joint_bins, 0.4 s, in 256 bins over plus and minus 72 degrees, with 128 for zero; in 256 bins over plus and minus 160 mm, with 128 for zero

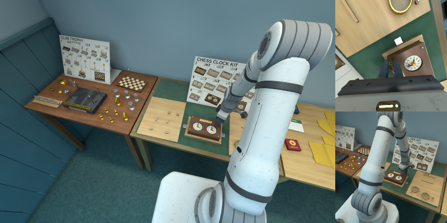R joints 4 37 118 -1 25 -67, 519 -33 65, 0 -1 -100, -90 44 0, 14. Torso joints 520. Base. Camera -4 166 764, 60 13 -79, 21 -98 0

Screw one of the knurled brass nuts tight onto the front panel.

128 128 128 129 128 212 15 128 128 128 128
